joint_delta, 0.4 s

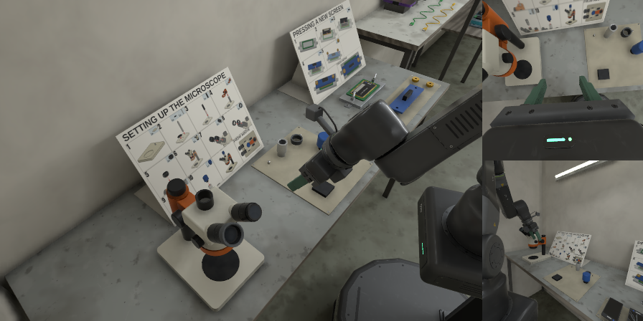R joints -30 19 115 -42 36 87, 484 92 1029, 45 -19 -87, -40 -92 0, 66. Torso joints 472. Base. Camera 443 575 1564, 25 -65 -72, -94 -33 -3

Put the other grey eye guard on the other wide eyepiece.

R682550461686452177500 B500500500
